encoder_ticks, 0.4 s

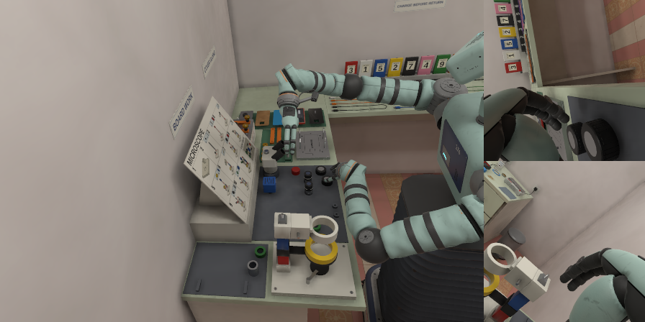R joints 100 30 -47 61 138 -86 -14, 558 63 1158, 0 28 -96, -1 96 27, 60, tips 13 3 104, 17 76 105, 3 76 105. L joints 65 18 -71 99 48 -48 -20, 428 -170 847, 65 -29 -70, 42 91 1, 57, tips 12 -5 104, 18 -74 105, 4 -75 105. Torso joints 221. Base. Camera 492 776 1681, 23 -75 -62, -97 -20 -12
3180,2394,1508,2742,3623,1067,1894,60,13,3,104,17,76,105,3,76,105,2785,2257,1242,3178,2596,1501,1825,57,12,-5,104,18,-74,105,4,-75,105,221,0,0,2048

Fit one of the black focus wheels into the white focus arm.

3180,2394,1508,2742,3624,1067,1893,60,13,3,104,17,76,105,3,76,105,2776,2253,1237,3165,2589,1516,1814,57,13,-4,104,18,-74,105,4,-75,105,221,0,0,2048
